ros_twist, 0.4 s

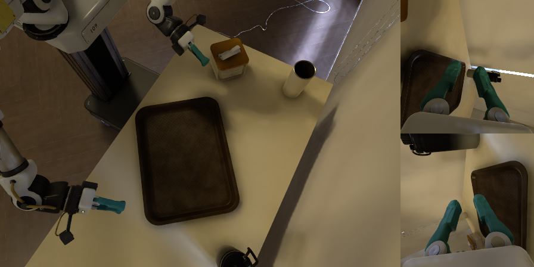R 503 -505 193, 84 32 -43, -32 -34 -88, 20. L 481 -16 191, 91 -21 -36, 25 -40 88, 20. Camera 710 -448 879, -17 30 -94, 87 49 0

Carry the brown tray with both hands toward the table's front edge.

right_twist: {linear: {x: 0.011, y: -0.007, z: -0.007}, angular: {x: 0.02, y: 0.05, z: -0.04}}
right_gripper: {position: 0.020}
left_twist: {linear: {x: 0.000, y: -0.015, z: -0.002}, angular: {x: -0.02, y: 0.05, z: 0.07}}
left_gripper: {position: 0.020}
